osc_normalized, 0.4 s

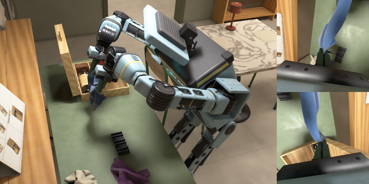R 511 -271 279, 41 -4 -91, 90 -13 42, 2. L 537 -90 282, 41 -6 -91, -90 12 -42, 2. Base. Camera 888 1020 1192, -35 -70 -62, -90 43 3

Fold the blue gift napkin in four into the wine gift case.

[0.000, 0.000, 0.000, 0.000, 0.000, 0.000, 0.91, 0.000, 0.000, 0.000, 0.000, 0.000, 0.000, 0.27, 0.000, 0.000, 0.000]
